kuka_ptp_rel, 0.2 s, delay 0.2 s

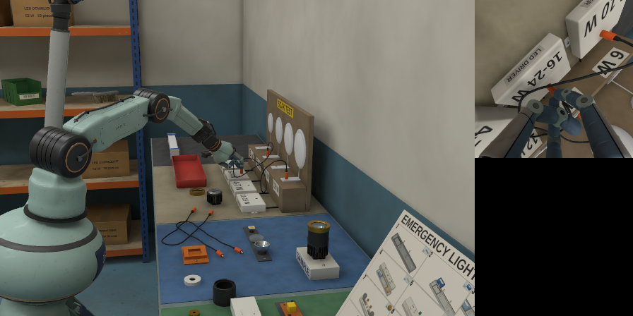R joints -51 68 47 -60 27 71, 560 610 59, 65 30 -70, 64 29 71, 15, tips 0 28 101, 5 5 146, -10 6 146. Torso joints 251. Base. Camera 180 -1383 673, 18 95 -27, 98 -19 0

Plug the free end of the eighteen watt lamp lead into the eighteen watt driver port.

PTP_REL {A1 0.00, A2 0.03, A3 -0.06, A4 0.07, A5 0.02, A6 -0.07}
GRIP(12.6)
